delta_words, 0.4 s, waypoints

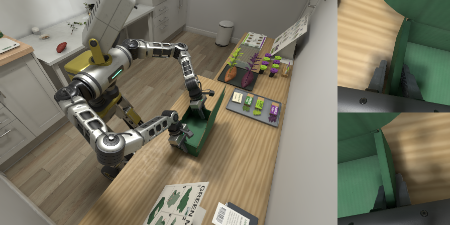R 93 755 429, 40 89 -23, -48 0 -87, 9. L 209 746 645, 41 88 -23, -48 0 -88, 27. Base. Camera 1552, 1 75 66, 100 -1 0

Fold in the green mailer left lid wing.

R right 1 down 11 away 1 tipright 1 close 9 L left 6 up 17 away 5 tipaway 0 B500500500
